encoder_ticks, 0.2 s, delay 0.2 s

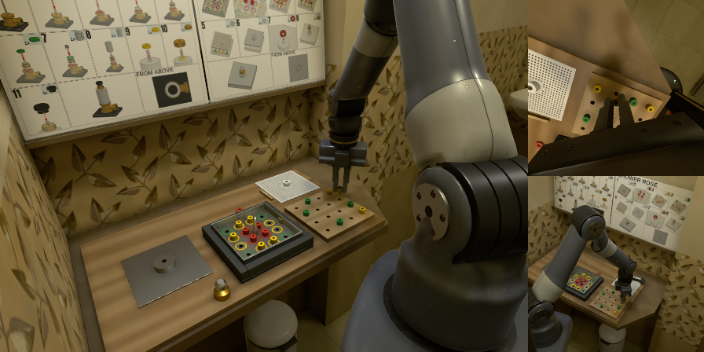R joints 52 42 97 0 40 25, 317 -329 66, 0 0 -100, -97 -23 0, 12. Torso joints 520. Base. Camera 109 390 492, 46 -75 -47, -87 -50 -5
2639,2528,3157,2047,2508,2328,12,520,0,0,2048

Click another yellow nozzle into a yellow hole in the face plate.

2520,2453,3230,2047,2513,2447,0,520,0,0,2048
